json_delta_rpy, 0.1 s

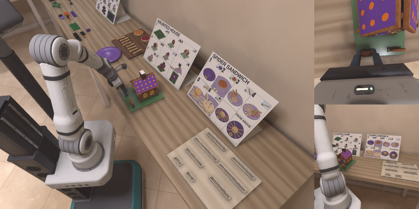R 229 399 58, 31 14 -94, 42 -91 0, 33. Base. Camera 433 -427 912, -1 62 -78, 100 -5 -5

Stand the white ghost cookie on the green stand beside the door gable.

{"arm": {"position": {"x": -0.1, "y": 1.0, "z": -2.0}, "grip": 0.21}}
